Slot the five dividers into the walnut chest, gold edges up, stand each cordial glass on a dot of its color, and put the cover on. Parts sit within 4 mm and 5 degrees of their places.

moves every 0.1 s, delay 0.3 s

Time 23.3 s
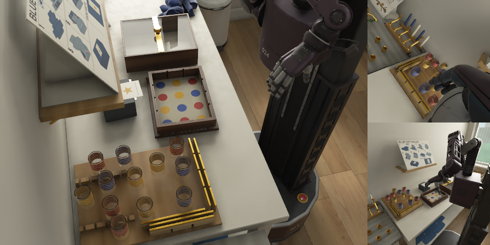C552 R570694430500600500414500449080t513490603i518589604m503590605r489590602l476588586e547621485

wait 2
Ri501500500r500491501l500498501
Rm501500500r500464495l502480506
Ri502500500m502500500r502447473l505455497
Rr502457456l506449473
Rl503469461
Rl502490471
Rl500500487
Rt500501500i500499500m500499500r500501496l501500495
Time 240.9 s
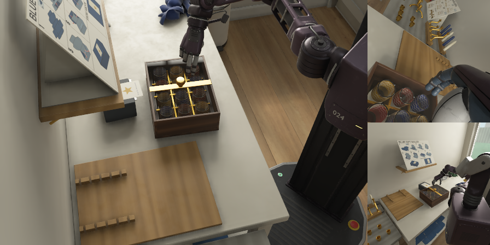C552 R509728486491600499476497403062t513502605i519577605m505577605r491534555l482533550e576694537

hold
hold
hold
hold
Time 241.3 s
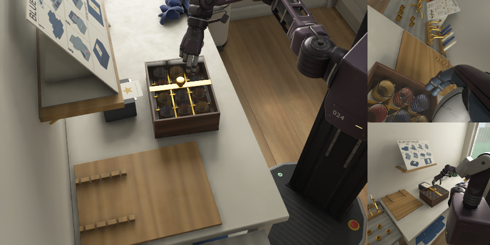C552 R509728486491600499476497403062t513502605i519577605m505577605r491534555l482533550e576694537

done
